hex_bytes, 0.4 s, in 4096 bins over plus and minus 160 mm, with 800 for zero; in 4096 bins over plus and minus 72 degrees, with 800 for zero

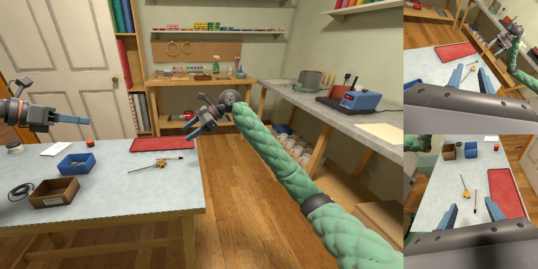R -58 327 584, -80 59 -14, -26 -12 96, 63. L -371 222 472, 65 45 61, 75 -27 -60, 35. Camera 463, 0 50 87, 100 0 0

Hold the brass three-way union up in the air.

7D7771C3D8F98228006D684D7E69BB7A87C788CAE7
